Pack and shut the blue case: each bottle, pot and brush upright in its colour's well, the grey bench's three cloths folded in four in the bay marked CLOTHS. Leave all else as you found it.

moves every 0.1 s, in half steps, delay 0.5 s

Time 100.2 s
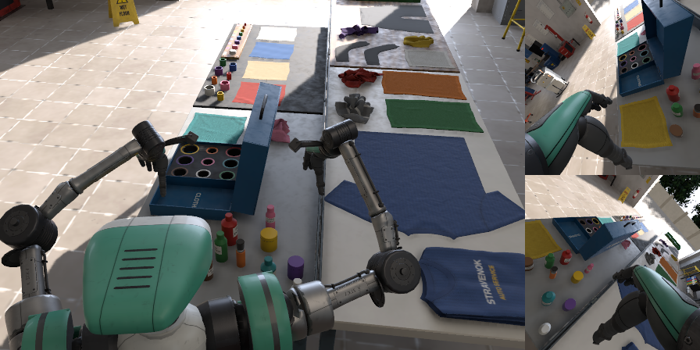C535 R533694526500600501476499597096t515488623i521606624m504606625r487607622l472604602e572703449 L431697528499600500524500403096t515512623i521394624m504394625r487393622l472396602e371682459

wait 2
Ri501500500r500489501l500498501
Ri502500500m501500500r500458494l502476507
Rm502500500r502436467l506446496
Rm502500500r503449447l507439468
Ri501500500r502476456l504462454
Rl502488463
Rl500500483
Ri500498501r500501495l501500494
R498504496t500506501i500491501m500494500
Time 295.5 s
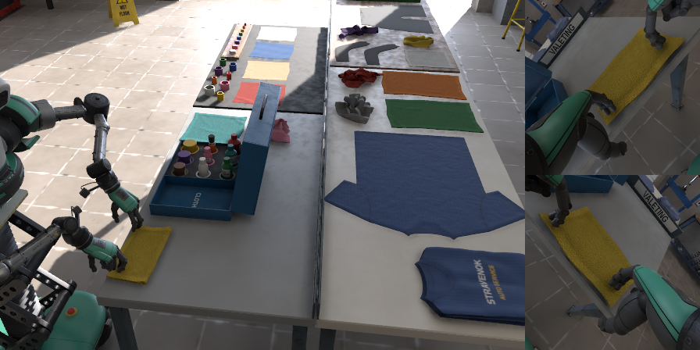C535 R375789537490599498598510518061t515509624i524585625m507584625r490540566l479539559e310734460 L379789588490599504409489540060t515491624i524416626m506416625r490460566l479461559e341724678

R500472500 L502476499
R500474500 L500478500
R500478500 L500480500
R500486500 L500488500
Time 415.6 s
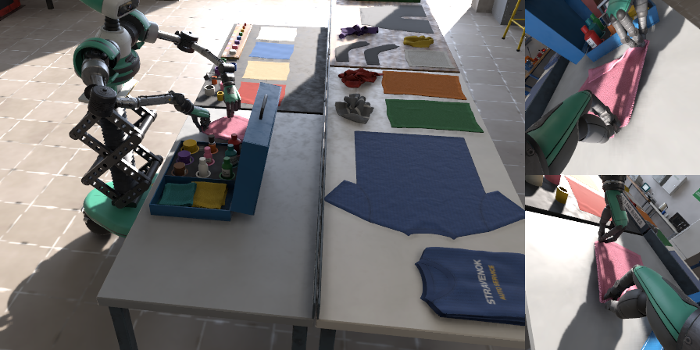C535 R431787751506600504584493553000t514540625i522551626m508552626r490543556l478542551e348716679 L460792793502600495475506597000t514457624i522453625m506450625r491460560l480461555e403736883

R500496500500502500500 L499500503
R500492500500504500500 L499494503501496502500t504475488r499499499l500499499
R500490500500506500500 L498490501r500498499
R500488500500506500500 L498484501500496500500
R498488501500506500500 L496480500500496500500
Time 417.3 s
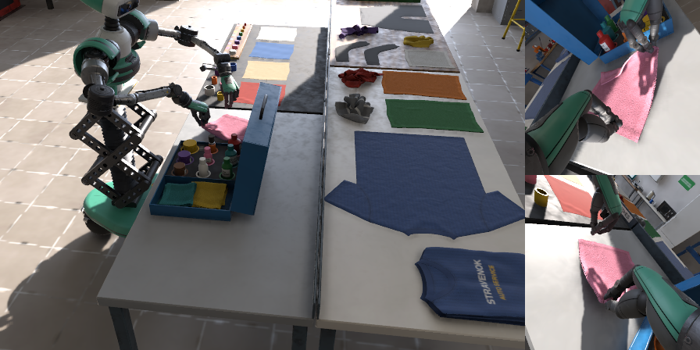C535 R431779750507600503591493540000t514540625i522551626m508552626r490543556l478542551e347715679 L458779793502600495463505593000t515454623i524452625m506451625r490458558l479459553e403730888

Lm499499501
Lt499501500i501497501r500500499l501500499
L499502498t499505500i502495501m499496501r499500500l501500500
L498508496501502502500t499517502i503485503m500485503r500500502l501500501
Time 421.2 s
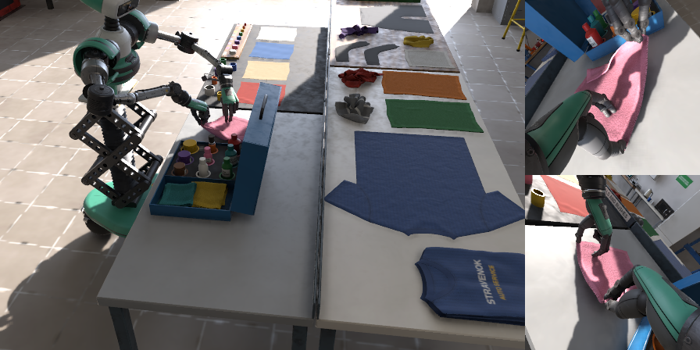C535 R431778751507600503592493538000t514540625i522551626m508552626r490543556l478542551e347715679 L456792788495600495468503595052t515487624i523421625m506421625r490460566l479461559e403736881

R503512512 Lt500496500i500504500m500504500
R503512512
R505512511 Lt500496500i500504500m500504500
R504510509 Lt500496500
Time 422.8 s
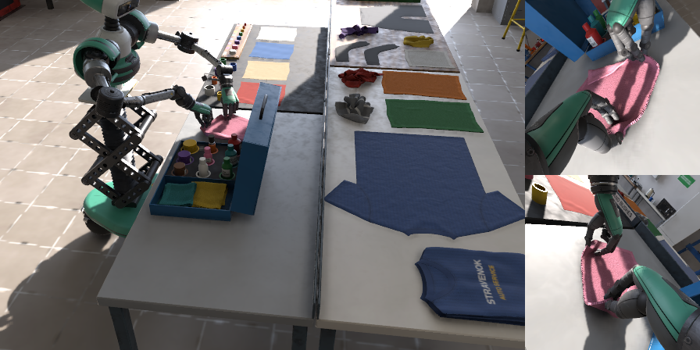C535 R434786757507600503592493538000t514540625i522551626m508552626r490543556l478542551e354719682 L456792788495600495468503595019t515472624i523438625m506438625r490460566l479461559e403736881

Lt500495500i500505500m500504501
Lt500494500i500505500m500504501
Lt500493499i500506499m500505500
Lt500497499i500507499m500506500
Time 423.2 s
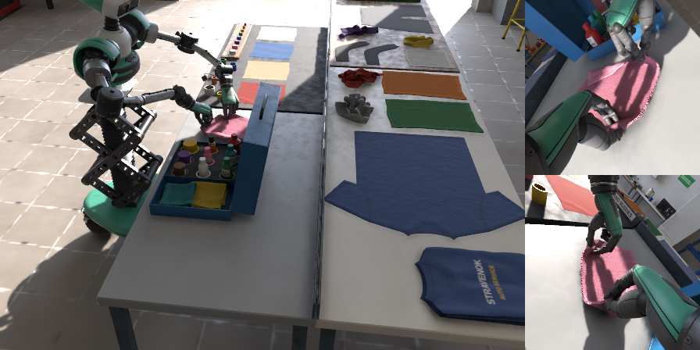C535 R434786757507600503592493538000t514540625i522551626m508552626r490543556l478542551e354719682 L456792788495600495468503595010t515467624i524443625m506443625r490460566l479461559e403736881

Lt500491497i499504498m500503498
R500498500 L497504504501498502500t501480494i497508497m499507496r500499498l500500499
R500492500 L497500504t502470489i496511495m498511493r500500497l500500497
R500486500501502502500 L498492505500496500500t503469487i496514494m498513493l501500497
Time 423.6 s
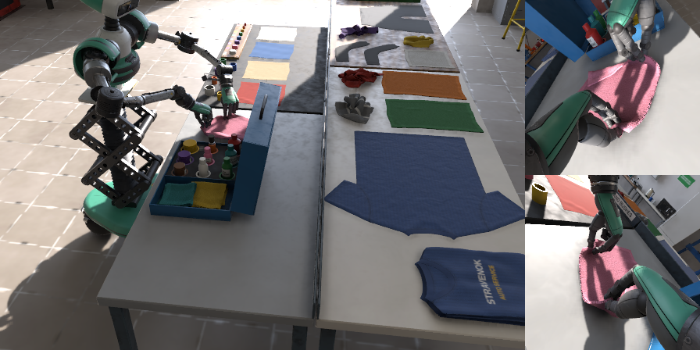C535 R434786757507600503592493538000t514540625i522551626m508552626r490543556l478542551e354719682 L456792788495600495468503595003t515465625i524446626m506447626r490460566l479461559e403736881

R500486500503502501500 L498486505500496500500r500500497e502488513
R499484498503502501500 L498482505498494501500r500500497l501499498
R499482498503502501500 L495480504499494503500i493512495l500500498
R499476498503502501500 L494472507499492503500r500500497l500500498
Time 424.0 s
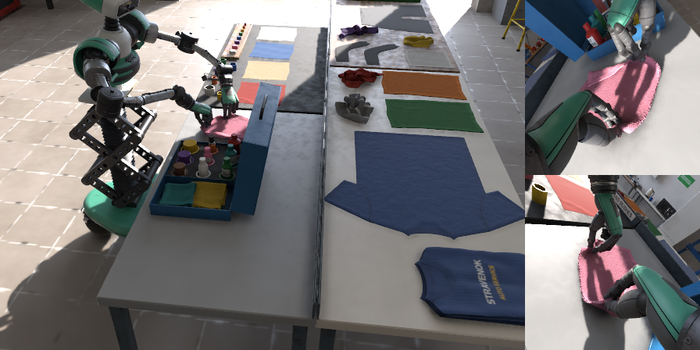C535 R434785757507600503592493538000t514540625i522551626m508552626r490543556l478542551e354719682 L456792789494600495468503595001t515464625i525448626m506448626r490460565l479461559e403736881

R499470498505504502500 L492460511498488501500l500500498
R497460499506506504500 L488452517498482501500i496514494r500499497l500499498
R496450502506506504500e493478494 L483446519497476504500l500499498
R498444505508508503500 L482444522497474504500
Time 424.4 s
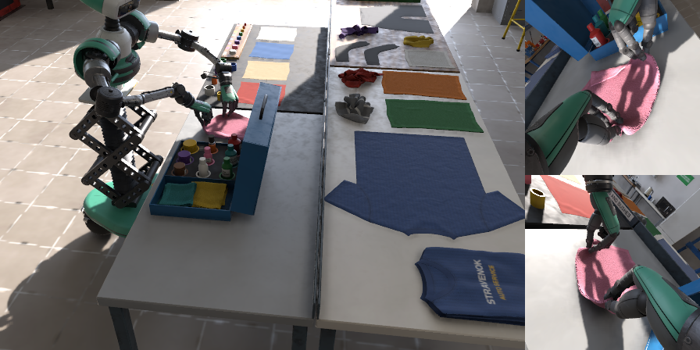C535 R434782757506600504593493537000t514540625i522551626m508552626r490543556l478542551e354718682 L456789790494600494464504593000t515462625i527450625m502450625r490460561l479460555e404734884

R498442505508508503500 L480444523497474504500r499499498l500499499
R498442505506508504500 L477448522495474504500l500499499
R498444505506510504500 L477446522495474504500
R498444505506510504500 L477446522495474504500r500498499
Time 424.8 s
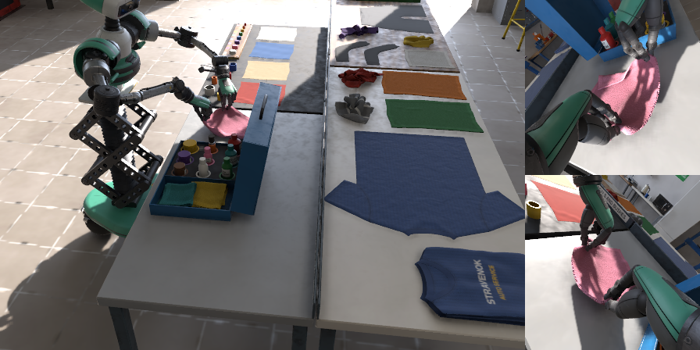C535 R433775757504600508594493533000t514540625i522551626m508552626r490543556l478542551e352716681 L453781792494599492454504589000t514461625i524448626m502450625r490459558l479460553e403731888

R498444505509508505500 L479446521495474504500e487474528
R496444506508508503500 L478444519497474504500
R494444507505506502500 L478444519497478504500
R494442510503504501500 L479442517497482504500
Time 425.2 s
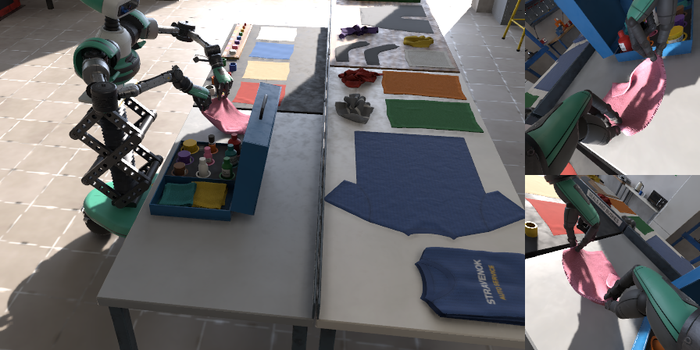C535 R433762758503599513596494527000t514540625i522551626m508552626r490543556l478542551e351712680 L449769797493599487438506578000t514461625i525448626m501450625r490458556l478458551e399727897

R494444510503504501500e506478504 L479444517497482504500
R494444510503506501500e506476504 L479442517499482503500
R494444510503504501500 L479444517499482503500
R494446510503504501500 L480444514497482504500
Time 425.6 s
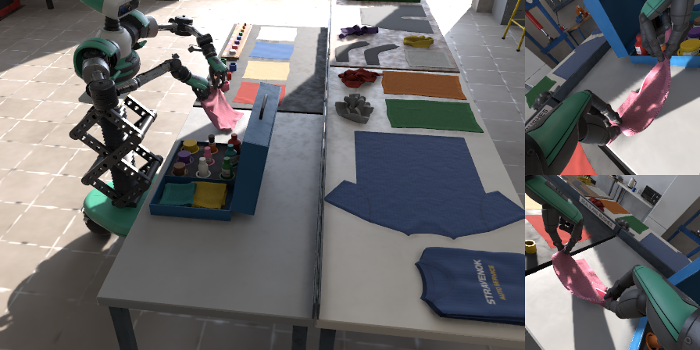C535 R432751759502598519598495520000t514540625i522551626m508552626r490543556l478542551e351710680 L444757801493598483424506565000t514461625i525449626m501449625r490457556l478458551e396722903

R494450510503504501500 L480448514496484502500
R494458507503504501500 L485454514498486501500
R496470506503502501500 L489466510499490503500
R497482504 L493480503
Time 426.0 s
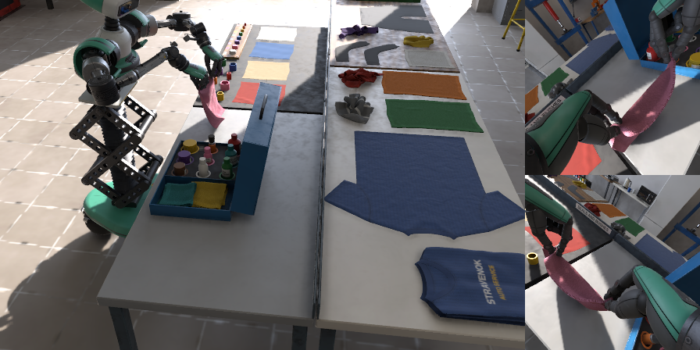C535 R431738762502598520598495517000t514540625i522551626m508552626r490543556l478542551e352705680 L439745805494598480416506554000t514461625i525449626m501449625r490457556l478458551e394717907

L496492502500498500500
R500498500
hold
hold
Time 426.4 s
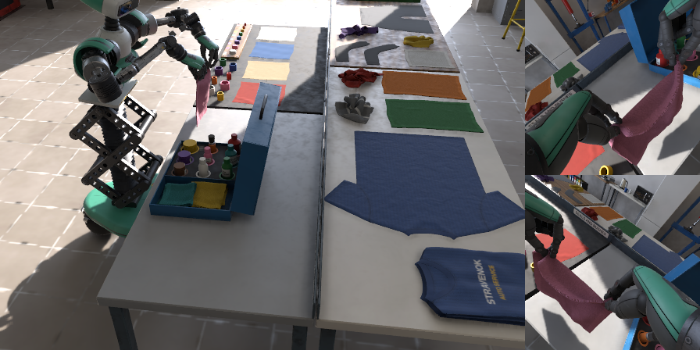C535 R429728763502597522599495514000t514540625i522551626m508552626r490543556l478542551e354702681 L436734808495597478410505543000t514461625i525449626m501449625r490457556l478458551e393713909

hold
hold
hold
hold
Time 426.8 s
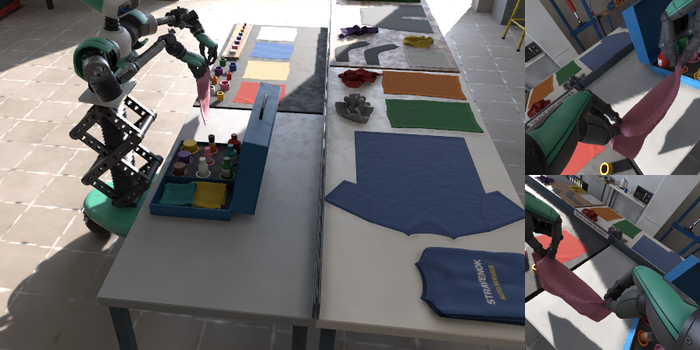C535 R429727764501597523599495514000t514540625i522551626m508552626r490543556l478542551e354702681 L435733808495597477409505542000t514461625i525449626m501449625r490457556l478458551e393712909

hold
hold
hold
hold
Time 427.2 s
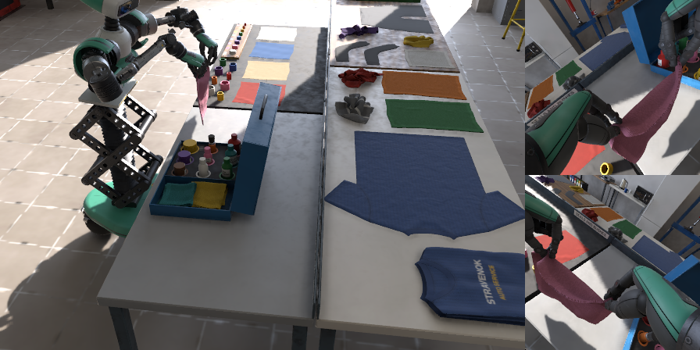C535 R429727764502597523599495514000t514540625i522551626m508552626r490543556l478542551e354702681 L435733808495597477409505542000t514461625i525449626m501449625r490457556l478458551e393712909

hold
hold
hold
hold
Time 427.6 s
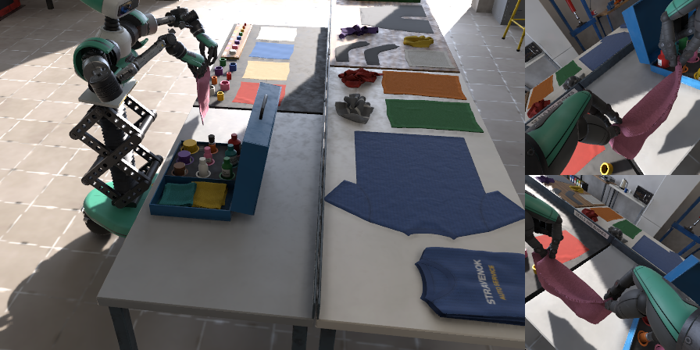C535 R429727764501597523599495514000t514540625i522551626m508552626r490543556l478542551e354702681 L435733808495597477409505542000t514461625i525449626m501449625r490457556l478458551e393712909

hold
hold
hold
hold
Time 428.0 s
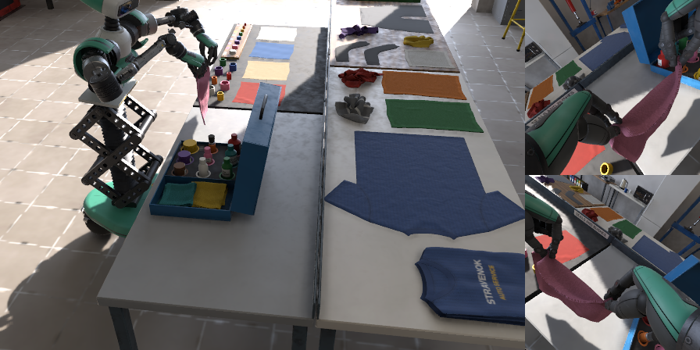C535 R429727764501597523599495514000t514540625i522551626m508552626r490543556l478542551e354702681 L435733808495597477409505542000t514461625i525449626m501449625r490457556l478458551e393712909

hold
hold
hold
hold
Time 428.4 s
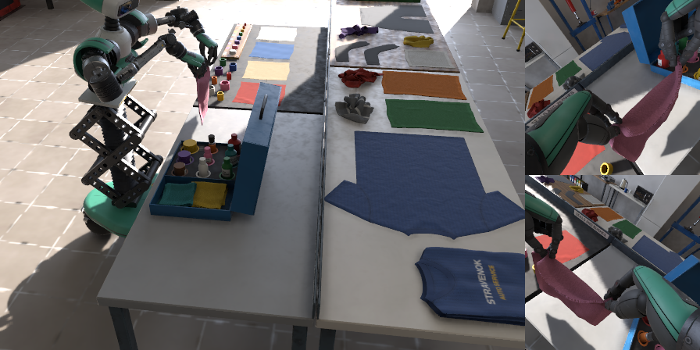C535 R429727764501597523599495514000t514540625i522551626m508552626r490543556l478542551e354702681 L435733808495597477409505542000t514461625i525449626m501449625r490457556l478458551e393712909

hold
hold
hold
hold
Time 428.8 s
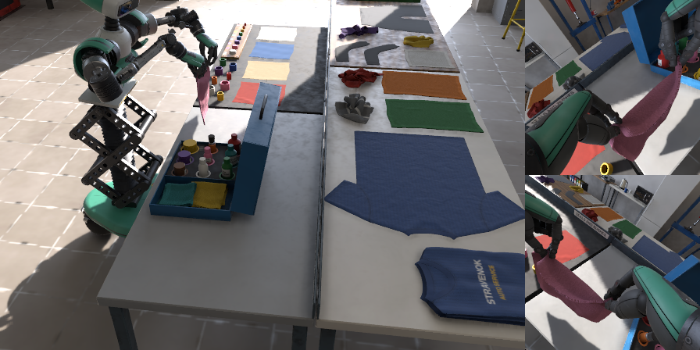C535 R429727764501597523599495514000t514540625i522551626m508552626r490543556l478542551e354702681 L435733808495597477409505542000t514461625i525449626m501449625r490457556l478458551e393712909

hold
hold
hold
B499499500
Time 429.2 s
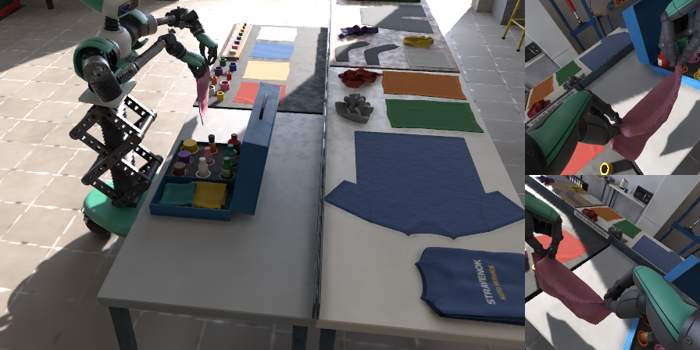C535 R429727764501597523599495514000t514540625i522551626m508552626r490543556l478542551e354702681 L435733808495597477409505542000t514461625i525449626m501449625r490457556l478458551e393712909

B494493500
B486484500
B478476500
B473471500
B472469500
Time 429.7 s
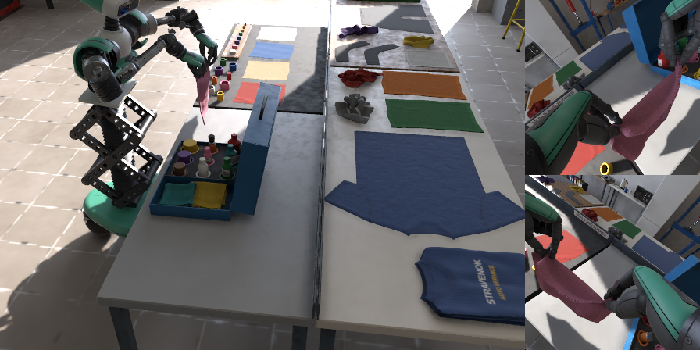C535 R429727764501597523599495514000t514540625i522551626m508552626r490543556l478542551e354702681 L435733808495597477409505542000t514461625i525449626m501449625r490457556l478458551e393712909

B476473501
B482480501
B491490500
hold
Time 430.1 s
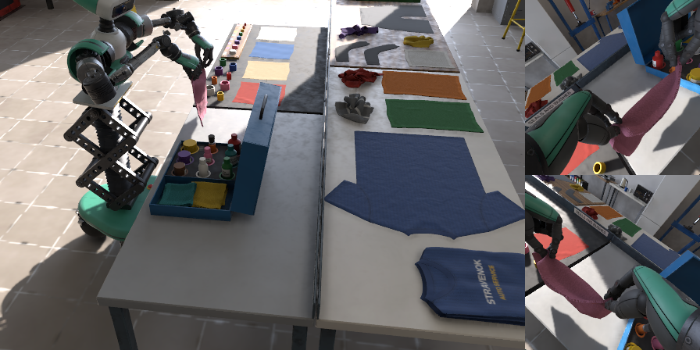C535 R422727758501597523599496514000t514540625i522551626m508552626r490543556l478542551e348702676 L428733802495597477409505542000t514461625i525449626m501449625r490457556l478458551e387712904

hold
hold
hold
hold
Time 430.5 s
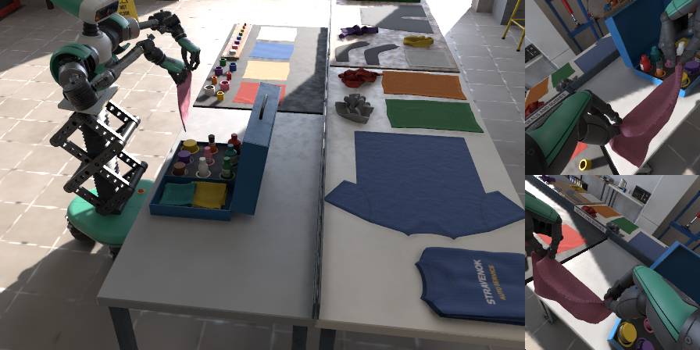C535 R410727747502597523599495514000t514540625i522551626m508552626r490543556l478542551e336702666 L416733792496597478409505542000t514461625i525449626m501449625r490457556l478458551e374712894

hold
hold
hold
hold
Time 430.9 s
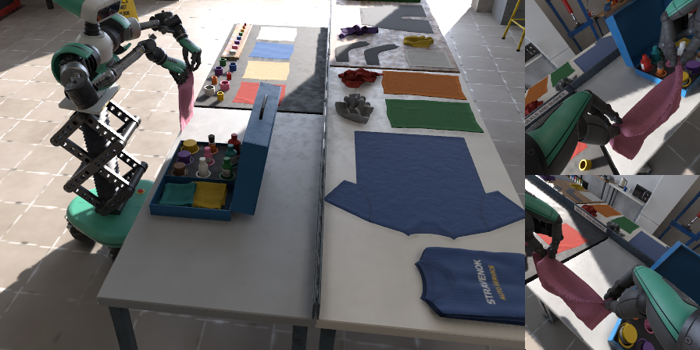C535 R412727749501597523599495514000t514540625i522551626m508552626r490543556l478542551e336702666 L417733793495597477409505542000t514461625i525449626m501449625r490457556l478458551e374712893

hold
hold
hold
hold
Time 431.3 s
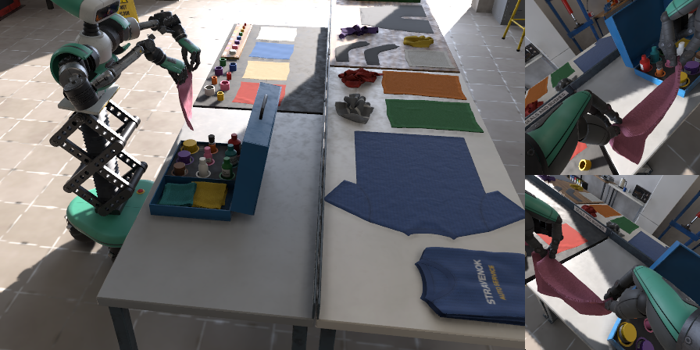C535 R411727748502597523599495514000t514540625i522551626m508552626r490543556l478542551e336702666 L417733793495597477409505542000t514461625i525449626m501449625r490457556l478458551e374712893

hold
hold
hold
hold
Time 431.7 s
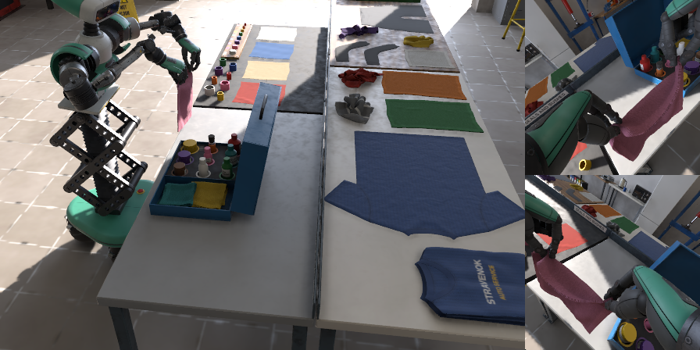C535 R411727748501597523599495514000t514540625i522551626m508552626r490543556l478542551e336702666 L417733793495597477409505542000t514461625i525449626m501449625r490457556l478458551e374712893

hold
hold
hold
hold
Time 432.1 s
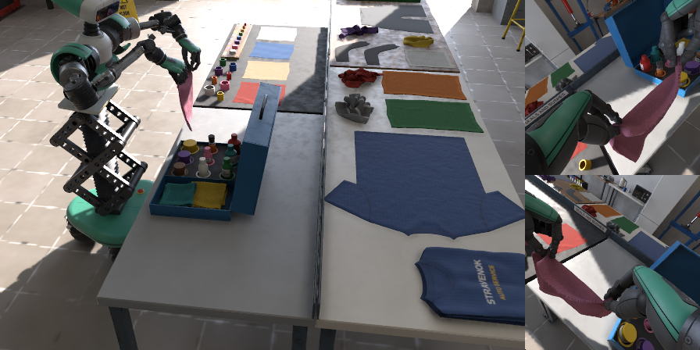C535 R411727748501597523599495514000t514540625i522551626m508552626r490543556l478542551e336702666 L417733793495597477409505542000t514461625i525449626m501449625r490457556l478458551e374712893

hold
hold
hold
hold
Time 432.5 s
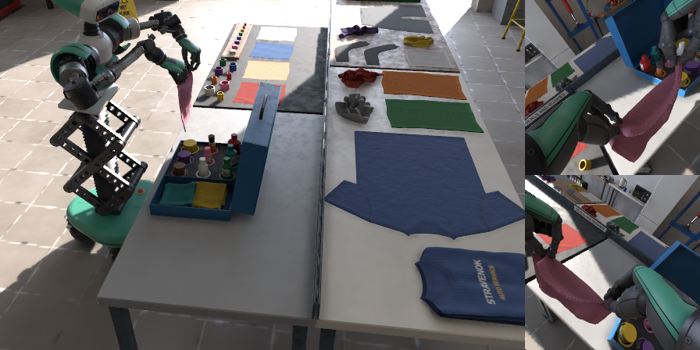C535 R411727748501597523599495514000t514540625i522551626m508552626r490543556l478542551e336702666 L417733793495597477409505542000t514461625i525449626m501449625r490457556l478458551e374712893

hold
hold
hold
hold
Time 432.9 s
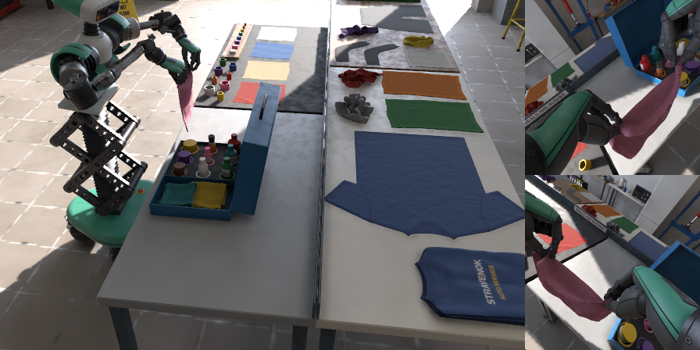C535 R411727748501597523599495514000t514540625i522551626m508552626r490543556l478542551e336702666 L417733793495597477409505542000t514461625i525449626m501449625r490457556l478458551e374712893

hold
hold
hold
hold
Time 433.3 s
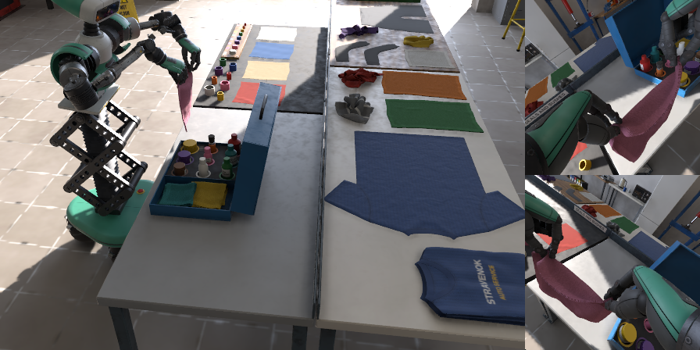C535 R411727748501597523599495514000t514540625i522551626m508552626r490543556l478542551e336702666 L417733793495597477409505542000t514461625i525449626m501449625r490457556l478458551e374712893

hold
hold
hold
hold
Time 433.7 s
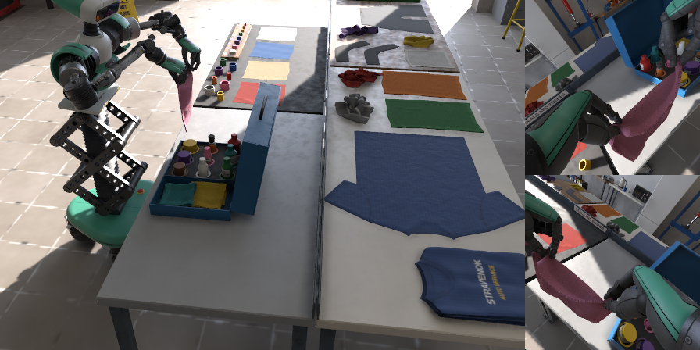C535 R411727748501597523599495514000t514540625i522551626m508552626r490543556l478542551e336702666 L417733793495597477409505542000t514461625i525449626m501449625r490457556l478458551e374712893

hold
hold
hold
R492502502500500504500 L492502502500500504500
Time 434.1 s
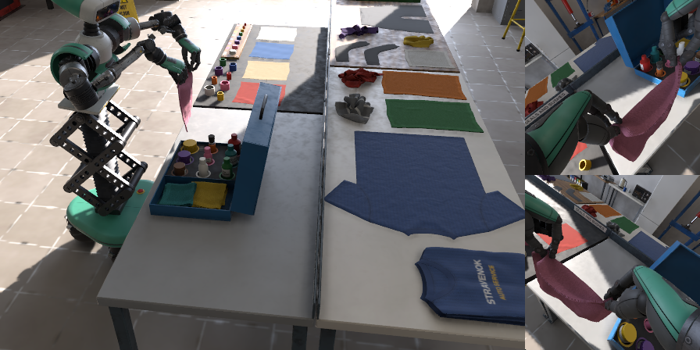C535 R411727748501597523599495514000t514540625i522551626m508552626r490543556l478542551e336702666 L417733793495597477409505542000t514461625i525449626m501449625r490457556l478458551e374712893

R481508502502500508500 L481508502502500508500
R467514505502500513500 L467514505502500513500
R456520505502500519500 L456520505502500519500
R450528506502500523500 L450528506503500525500
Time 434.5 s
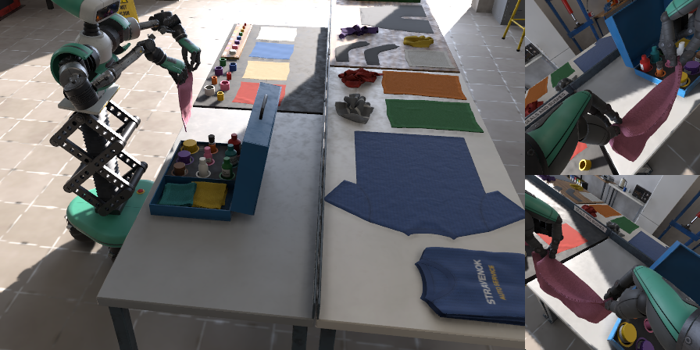C535 R411727748501597523599495514000t514540625i522551626m508552626r490543556l478542551e336702666 L417733793495597477409505542000t514461625i525449626m501449625r490457556l478458551e374712893

R450536506503502525500 L452534505503500525500
R459546506503502521500 L459544506503500521500
R469554506502500514500 L467554505502500514500
R481560502 L479562503
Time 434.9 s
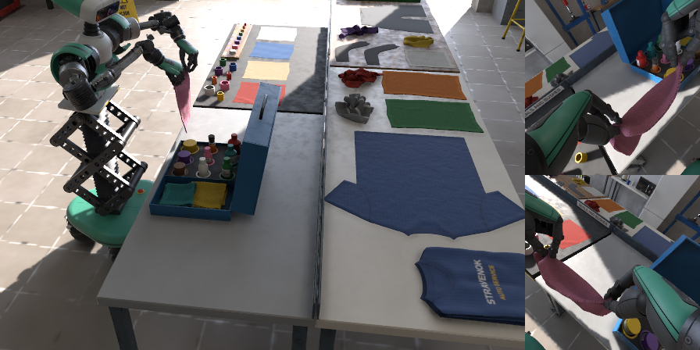C535 R406729749494597524599502514000t514540625i522551626m508552626r490543556l478542551e335702665 L411735793488597478409498542000t514461625i525449626m501449625r490457556l478458551e373712894

R491562500 L492566502
R506564499 L508564498
R521560499499500498500e505512502 L521560497499500498500e497516499
R538550495498500492500 L538550495498500492500
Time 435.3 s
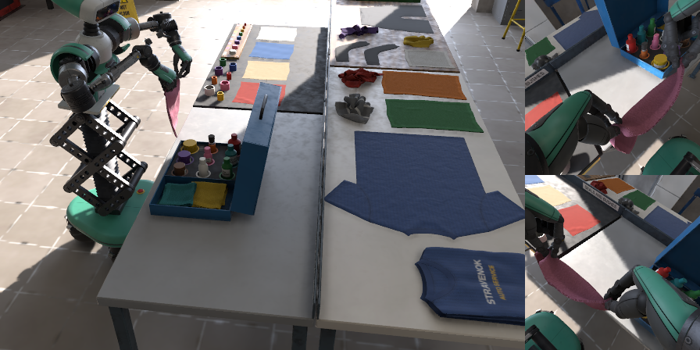C535 R395738750479594526598517513000t514540625i522551626m508552626r490543556l478542551e333704664 L401744795473594480411483542000t514461625i525449626m501449625r490457556l478458551e372715895

R549538492498500487500 L550538494498500487500
R556530491498500486500 L557530493498500486500
R560522491498500486500 L559522494498500486500
R563518492498500486500 L559520494498500487500
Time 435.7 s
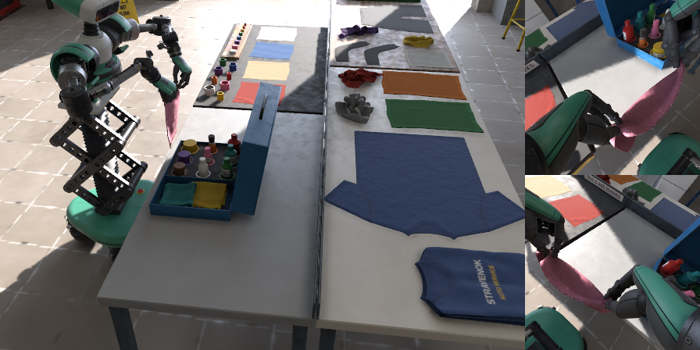C535 R395752750478594526597519514000t514540625i522551626m508552626r490543556l478542551e331708664 L401757795471594481411481542000t514461625i525449626m501449625r490457556l478458551e369719896

R563518492498502487500 L561518493498498487500
R563516492498502487500 L563514492498498487500
R562512491499500489500e524504513 L563512492499500489500e517504481
R562510491499500489500e527502514 L563512492499500489500e519502480
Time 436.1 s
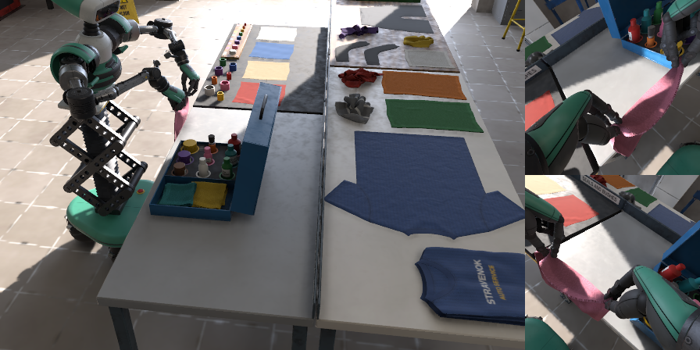C535 R406760749486596525598511514000t514540625i522551626m508552626r490543556l478542551e334711665 L412766793479596479410489542000t514461625i525449626m501449625r490457556l478458551e370723895

R565508492499500489500e527504516 L565510493499500489500
R565510492498500492500 L565508493498500492500
R565506492498502492500 L565506492498500492500
R565506492 L563508492
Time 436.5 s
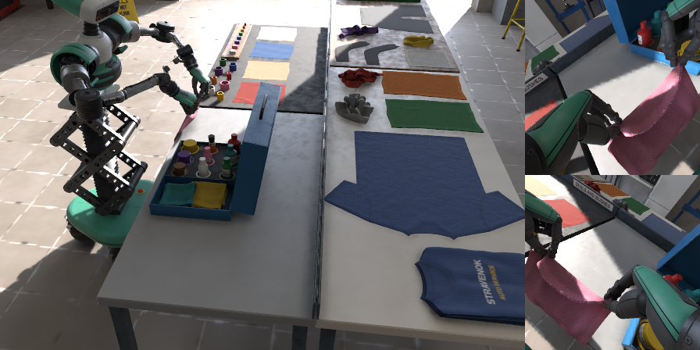C535 R420764747494597524599503514000t514540625i522551626m508552626r490543556l478542551e340713668 L426769791487597478409497542000t514461625i525449626m501449625r490457556l478458551e373725891

R565506492501500497500 L563506492
R558506492 L559504494
R549504492 L550504494
R539502495 L539504495
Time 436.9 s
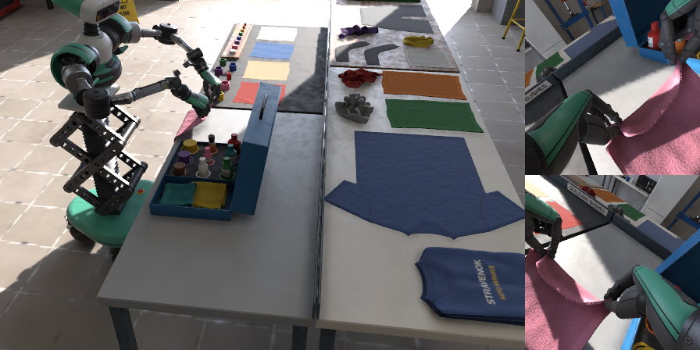C535 R434766745500597523599497514000t514540625i522551626m508552626r490543556l478542551e346714671 L440771790493597478410503543000t514461625i525449626m501449625r490457556l478458551e378726886

R533502495e519496517 L533502495
R531502496 L531502496
R533500495 L532502498
R530502497 L528502498
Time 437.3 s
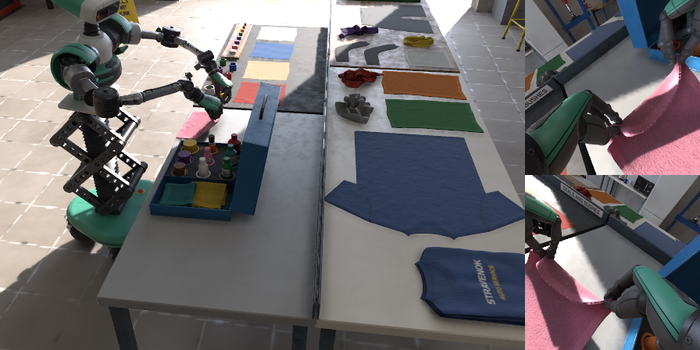C535 R447767743501597523599496514000t514540625i522551626m508552626r490543556l478542551e353716676 L453773788494597478410505543000t514461625i525449626m501449625r490457556l478458551e382728878

R523502498 L522500496
L513500498
R502498499
hold
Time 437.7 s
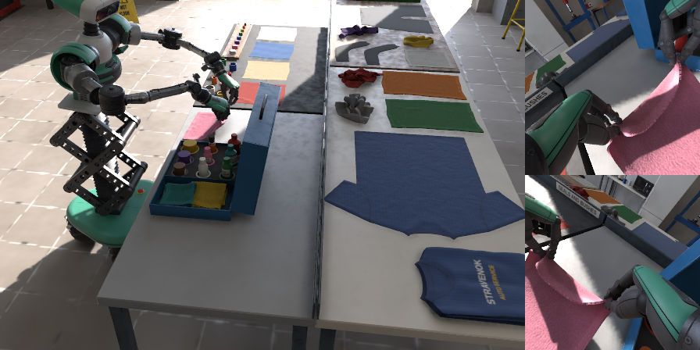C535 R455768742501597523599495514000t514540625i522551626m508552626r490543556l478542551e358716680 L461774787495597478410505543000t514461625i525449626m501449625r490457556l478458551e385728873

hold
hold
hold
R492500502 L492500502
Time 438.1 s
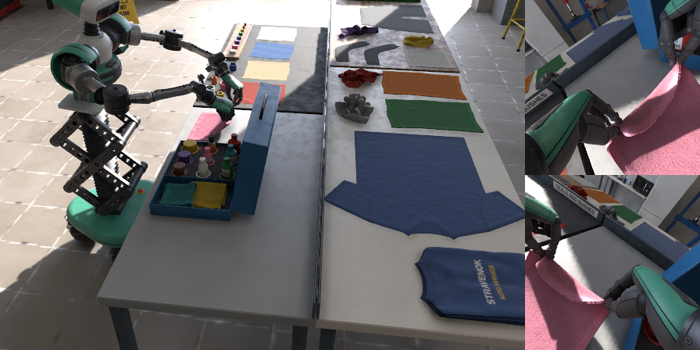C535 R459768742501597523599495514000t514540625i522551626m508552626r490543556l478542551e360717683 L465774786495597478410505542000t514461625i525449626m501449625r490457556l478458551e386728869

R481502502 L486500502
R470502503 L477502502
R463502506 L470502503e491496522
R461504507 L467504505e490496525
R462508505 L467504505
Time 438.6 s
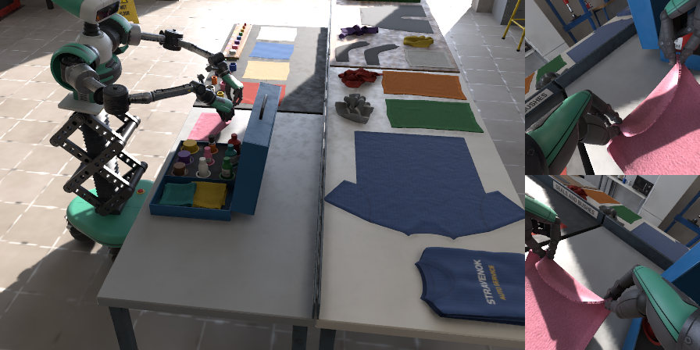C535 R459768742502597523599495514000t514540625i522551626m508552626r490543556l478542551e360717683 L465774786495597478410505542000t514461625i525449626m501449625r490457556l478458551e386728869

R463510506498496501500 L467506505503504501500
R463510506496492500500 L469506504504508500500
R463512506494490501500 L470510501504512498500
R465512506495490503500e489492490 L470512501504514498500
